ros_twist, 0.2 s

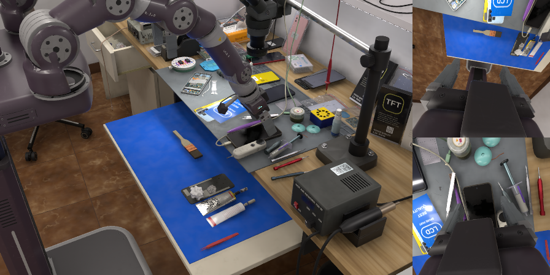R 626 -179 48, 42 -2 -91, -4 -100 0, 86. L 411 48 263, 0 0 -100, 0 -100 0, 94. Camera -45 -1130 854, 36 72 -60, 89 -46 -3

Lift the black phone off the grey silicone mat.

right_twist: {linear: {x: -0.003, y: 0.000, z: -0.006}, angular: {x: 0.00, y: 0.00, z: 0.00}}
right_gripper: {position: 0.086}
left_twist: {linear: {x: 0.000, y: 0.000, z: 0.000}, angular: {x: 0.00, y: 0.00, z: 0.00}}
left_gripper: {position: 0.094}
